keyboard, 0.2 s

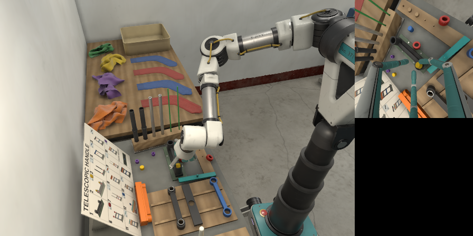R -10 848 709, -18 89 42, 33 46 -82, 34, tips 0 -24 199, 20 11 199, -20 11 199. Base. Camera 951, -1 65 76, 100 2 0

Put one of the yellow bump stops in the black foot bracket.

> f1 w1 k7 e2 l2
